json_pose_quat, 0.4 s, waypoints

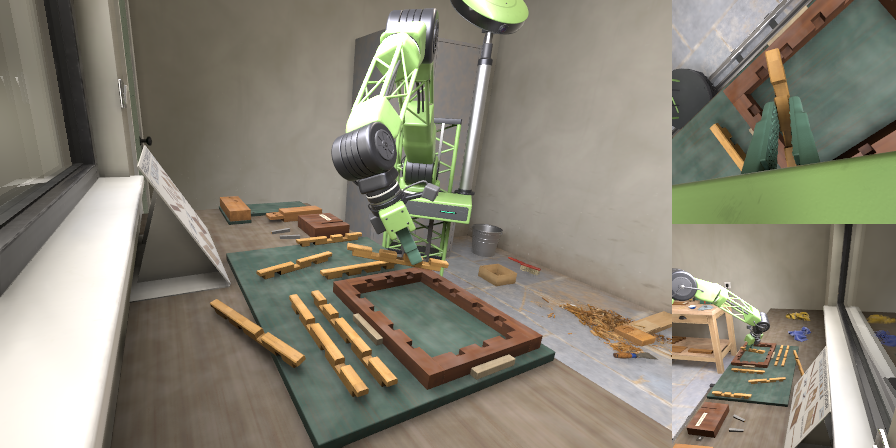R 951 102 99, -22 45 -86, 94 34 -7, 14. Base. Camera 1617 156 365, -91 -31 -29, -34 94 5
{"arm": {"position": [0.951, 0.102, 0.099], "rotation": [0.230, -0.562, -0.785, -0.123], "gripper": 0.014}, "base": [0.000, 0.000, 0.000]}

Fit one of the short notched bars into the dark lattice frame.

{"arm": {"position": [0.971, 0.136, 0.085], "rotation": [0.279, -0.390, -0.869, -0.123], "gripper": 0.000}}
